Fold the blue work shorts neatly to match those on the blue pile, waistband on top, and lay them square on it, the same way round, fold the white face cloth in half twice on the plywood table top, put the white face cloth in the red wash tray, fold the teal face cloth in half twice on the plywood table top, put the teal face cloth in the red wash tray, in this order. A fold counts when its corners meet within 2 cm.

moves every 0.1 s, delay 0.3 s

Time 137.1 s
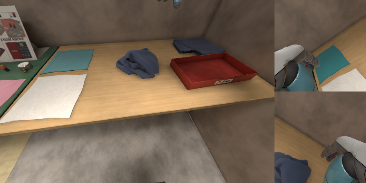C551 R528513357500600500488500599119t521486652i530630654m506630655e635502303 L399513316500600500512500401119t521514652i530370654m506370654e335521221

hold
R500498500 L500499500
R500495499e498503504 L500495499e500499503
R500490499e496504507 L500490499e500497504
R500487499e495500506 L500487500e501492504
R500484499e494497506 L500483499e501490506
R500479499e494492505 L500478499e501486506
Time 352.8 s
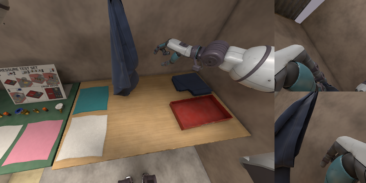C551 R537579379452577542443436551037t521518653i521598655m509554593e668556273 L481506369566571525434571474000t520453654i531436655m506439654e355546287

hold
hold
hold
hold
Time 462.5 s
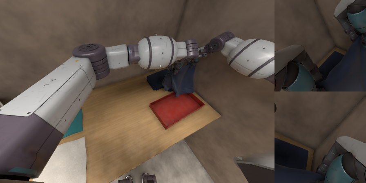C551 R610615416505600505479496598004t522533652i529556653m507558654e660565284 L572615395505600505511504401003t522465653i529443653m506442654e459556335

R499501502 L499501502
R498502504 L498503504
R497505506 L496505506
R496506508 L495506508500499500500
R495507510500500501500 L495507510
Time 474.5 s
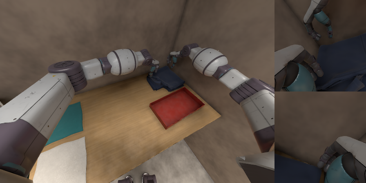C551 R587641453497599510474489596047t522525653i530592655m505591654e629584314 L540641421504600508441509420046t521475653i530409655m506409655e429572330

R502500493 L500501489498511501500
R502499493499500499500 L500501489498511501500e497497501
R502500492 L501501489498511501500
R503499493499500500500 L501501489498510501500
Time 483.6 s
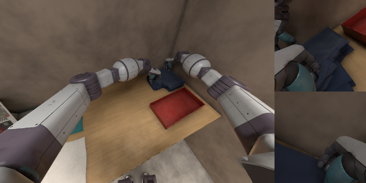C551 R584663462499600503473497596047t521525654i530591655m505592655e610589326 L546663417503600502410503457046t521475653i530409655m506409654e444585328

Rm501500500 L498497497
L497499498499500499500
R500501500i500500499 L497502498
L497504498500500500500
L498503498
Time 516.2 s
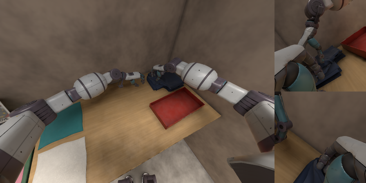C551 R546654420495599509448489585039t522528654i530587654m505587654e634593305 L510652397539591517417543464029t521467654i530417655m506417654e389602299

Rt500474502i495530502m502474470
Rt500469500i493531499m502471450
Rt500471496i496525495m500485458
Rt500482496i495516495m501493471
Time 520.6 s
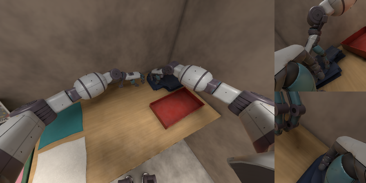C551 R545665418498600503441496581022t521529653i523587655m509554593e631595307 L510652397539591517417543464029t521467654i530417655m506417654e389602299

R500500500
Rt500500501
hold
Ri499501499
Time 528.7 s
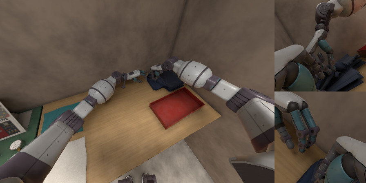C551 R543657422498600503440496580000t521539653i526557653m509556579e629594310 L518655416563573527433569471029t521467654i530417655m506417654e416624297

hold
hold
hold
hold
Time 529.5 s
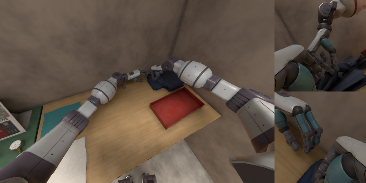C551 R543657421498600503440496580000t521539653i526557653m509556579e629594310 L520656418566570528436572473029t521467654i530417655m506417654e420625298

R501499501495499503500
R502499501493499504500
R501499502493499505500
R501499502493499506500
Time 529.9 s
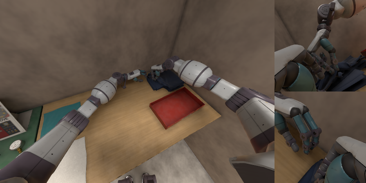C551 R543657422494600499440498580000t521539653i526557653m509556579e628593310 L520656418566570528436572473029t521467654i530417655m506417654e420625298

R501499502492499505500
R502498502492499505500
R501498502493499505500e493497506
R501499501493499505500
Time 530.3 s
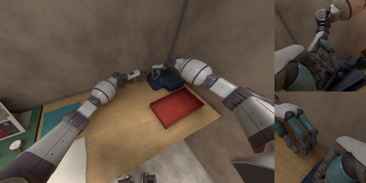C551 R544657422487598488439502579000t520539653i526557653m509556579e626594312 L520656418566570528436572472029t521467654i530417655m506417654e420625298

R501499502493499505500
R502500501492499505500
R502499502492499506500
R501498502493499506500
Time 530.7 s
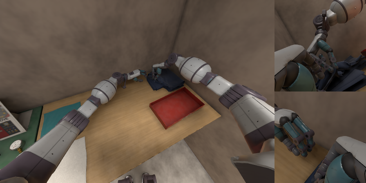C551 R544656422480595478438505578000t520539653i526557653m509556579e623593315 L520656419566569528436572473029t521467654i530417655m506417654e420625298

R501499502493499505500
R501499502492499505500
R501499502492499505500
R502500502493499505500
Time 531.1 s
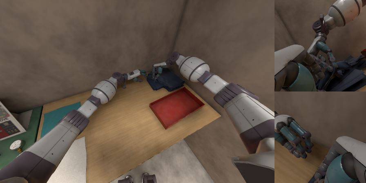C551 R544656422473590467436509576000t520539653i526557653m509556579e618594318 L520656418566570528436572472029t521467654i530417655m506417654e420625298

R501500502493499505500
R501500502493499505500
R501499501493499505500
R501499501493499504500
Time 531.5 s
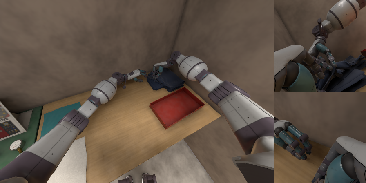C551 R545656423466584457434512574000t520539653i526557653m509556579e612595321 L520656418566570528436572472029t521467654i530417655m506417654e420625298

R501499501494499504500
R500500501495499503500
R501500501496499502500
hold
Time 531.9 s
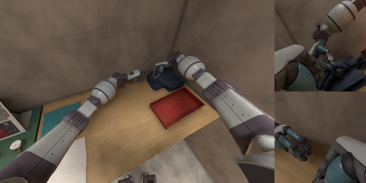C551 R545655423461576448432515572000t520539653i526557653m509556579e606594325 L520656419566570528436572472029t521467654i530417655m506417654e420625298

R500499500
hold
hold
hold
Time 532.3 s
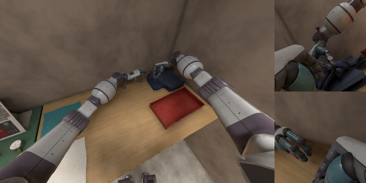C551 R545655423460573444431516571000t520539653i526557653m509556579e601593328 L520656418566570528436572472029t521467654i530417655m506417654e420625298

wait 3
L500500500
hold
R499501499
R497502498
R496503498
R496504498
R497504497
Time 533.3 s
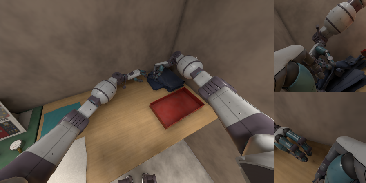C551 R545655423460573444431516571000t520539653i526557653m509556579e601593328 L520656419566570528436572472029t521467654i530417655m506417654e420625298

R497505497500500501500
R497505498
R497505498
R497504498
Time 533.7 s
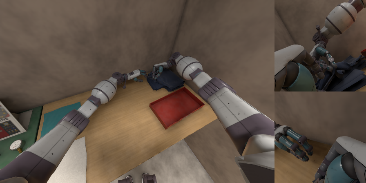C551 R543657422460573444431516571000t520539653i526557653m509556579e601594327 L520656419566570528436572472029t521467654i530417655m506417654e420625298

R498505499
R498506499
R499505499
R500505500
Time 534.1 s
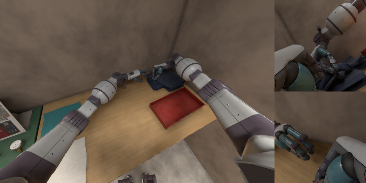C551 R542659421459573444431515571000t520539653i526557653m509556579e601596326 L520656419566570528436572472029t521467654i530417655m506417654e420625298

R501504501
R502504501
R504504502
R505503502
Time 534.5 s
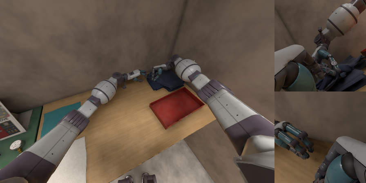C551 R542661421459573444431515571000t520539653i526557653m509556579e600597326 L520656419566570528436572472029t521467654i530417655m506417654e420625298

R504503502
R505503502
R505503502
R505502502
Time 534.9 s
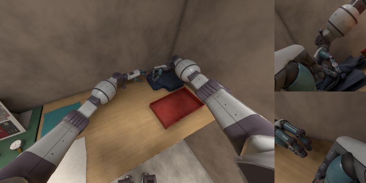C551 R543663421459572444431515571000t520539652i526557653m509556579e598597327 L520656419566570528436572472029t521467654i530417655m506417654e420625298

R504503502
R504503502
R505502502
R505502502
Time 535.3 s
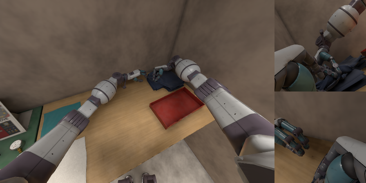C551 R545664422459572445431515571000t520539652i526557653m509556579e597596328 L520656419566570528436572472029t521467654i530417655m506417654e420625298

R505501502
R503501502
hold
hold
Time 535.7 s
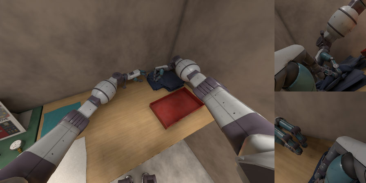C551 R547665423459572444431515571000t520539652i526557653m509556579e595595329 L520656419566570528436572473029t521467654i530417655m506417654e420625298

hold
R501500500501500499500
R500499500
R500499499501501499500
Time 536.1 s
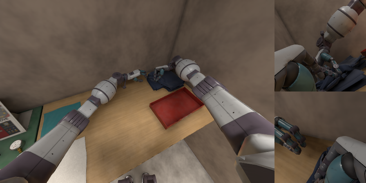C551 R548665423459572444431515571000t520539652i526557653m509556579e594595330 L520656419566570528436572472029t521467654i530417655m506417654e420625298

R499499499502501499500
R500499499502501498500e514501494
R499499499502501498500e514500495
R500498499502501499500e513501494
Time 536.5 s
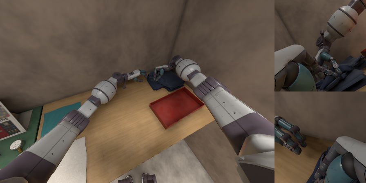C551 R548665423460574445431515571000t520539652i526557653m509556579e596595329 L520656419566569528436572473029t521467654i530417655m506417654e420625298

R499499499503501499500e511503493
R499498499503502498500
R499498499502502498500
R499498499502501499500
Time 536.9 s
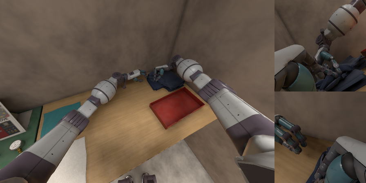C551 R548664423461576448433515572000t520539652i526557653m509556579e602595326 L520656418566570528436572472029t521467654i530417655m506417654e420625298

R499499499503501499500
R500499499503501498500
R499499499502501498500
R499498499502502498500
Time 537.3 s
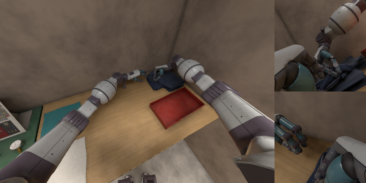C551 R547664423462579452435514574000t520539652i526557653m509556579e606596324 L520656418566570528436572473029t521467654i530417655m506417654e420625298

R499499499502502498500
R499499499502501498500
R499499499502501498500
R499499499503501498500
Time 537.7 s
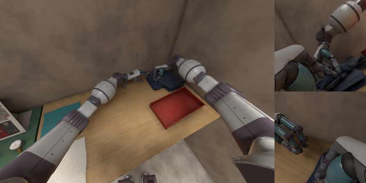C551 R547663423464582456436513576000t520539652i526557653m509556579e610597321 L520656418566569528436572473029t521467654i530417655m506417654e420625298

R499499499503501499500
R500499499502502499500
R499499499502502498500
R499499499502501498500
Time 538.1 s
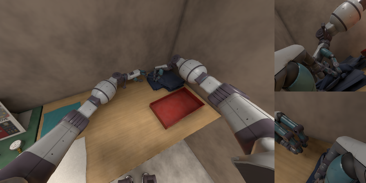C551 R547663422466585459438512578000t520539652i526557653m509556579e613597319 L520656418566569528436572473029t521467654i530417655m506417654e420625298

R499499499503501498500
R499500500503501498500
R499500499502501498500
R499499499502501498500
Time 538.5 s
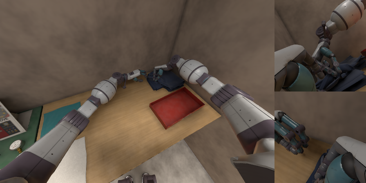C551 R546662422467587463440511579000t520539652i526557653m509556579e616597318 L520656418566569528436572473029t521467654i530417655m506417654e420625298

R499499499502501498500
R499500499503502498500
R499500499503502498500
R500499499502501498500
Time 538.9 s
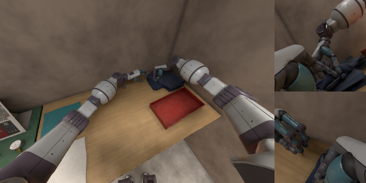C551 R546662422470589466442510580000t520539652i526557653m509556579e618596316 L520656418566570528436572473029t521467654i530417655m506417654e420625298

R499499500502501499500
R499500500502501499500
R499500499502501498500
R499499499503502498500
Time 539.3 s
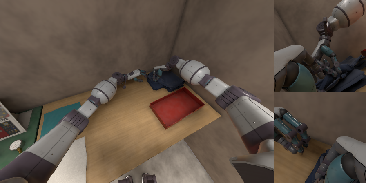C551 R546662422472591470444509582000t520539652i526557653m509556579e620596315 L520656418566570528436572473029t521467654i530417655m506417654e420625298

R499500499503502498500
R499501498502502498500
R499500499502502498500
R499500499502502498500
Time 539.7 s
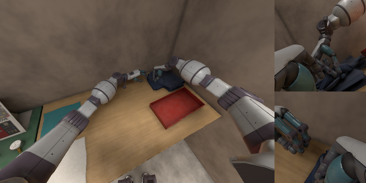C551 R545662422473593474445507583000t520539652i526557653m509556579e622596314 L520656418566570528436572473029t521467654i530417655m506417654e420625298

R499501499502502499500
R499501499502502499500
R499500499502502498500
R499499499502502498500
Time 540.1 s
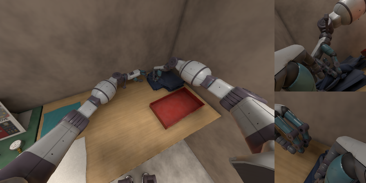C551 R545662422475594478448506585000t520539652i526557653m509556579e624595313 L520656418566569528436572473029t521467654i530417655m506417654e420625298

R499500499502502498500
R500501499502502498500
R499500499502502498500
R499500499502502499500
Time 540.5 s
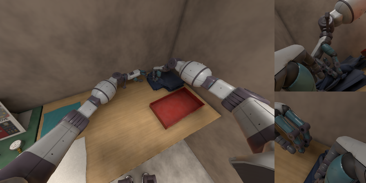C551 R545662421477596481451505587000t520539652i526557653m509556579e625595312 L520656418566570528436572473029t521467654i530417655m506417654e420625298

R499501499502502499500e503496499
R499501499502502498500e503496499
R498499500502502498500
R499502499502502498500
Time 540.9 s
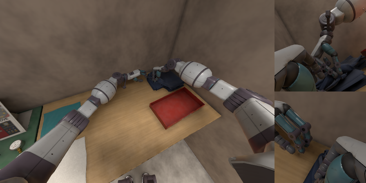C551 R544662421479597485454504588000t520539652i526557653m509556579e627595311 L520656418566570528436572473029t521467654i530417655m506417654e420625298

R499501499502502498500
R499500499502502498500
R499500499502502498500
R500501499502502498500
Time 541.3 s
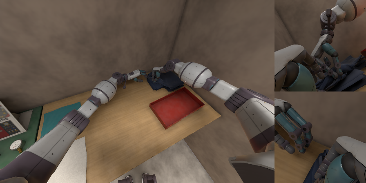C551 R544663421481597488456502590000t520539652i526557653m509556579e628594310 L520657419566570528436572472029t521467654i530417655m506417654e420625298

R499500499502502499500
R499501499502502499500
R499501500502502498500
R499500500502502498500
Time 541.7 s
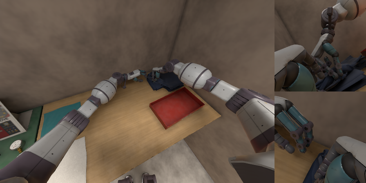C551 R544663421484598492459501591000t520539652i526557653m509556579e629594310 L520656419566570528436572473029t521467654i530417655m506417654e420625298

R498500499502502498500
R499501499502502498500
R499501499502502498500
R499501499503502498500
